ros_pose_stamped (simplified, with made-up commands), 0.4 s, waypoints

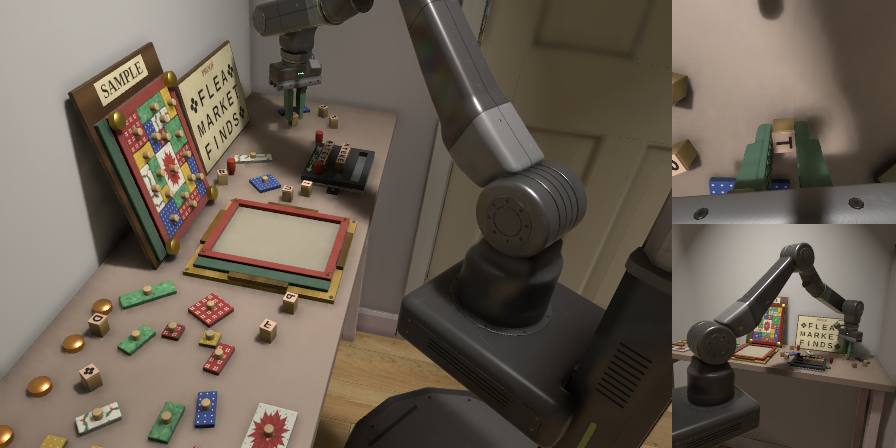R 701 -74 31, 0 0 -100, 15 99 0, 16. Camera -216 677 575, 57 -58 -58, -67 -74 7
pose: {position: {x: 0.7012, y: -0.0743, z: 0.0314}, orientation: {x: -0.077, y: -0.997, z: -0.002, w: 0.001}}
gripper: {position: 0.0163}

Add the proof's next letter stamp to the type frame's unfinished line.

pose: {position: {x: 0.6676, y: -0.0629, z: 0.0879}, orientation: {x: -0.130, y: -0.991, z: 0.000, w: 0.000}}
gripper: {position: 0.0003}
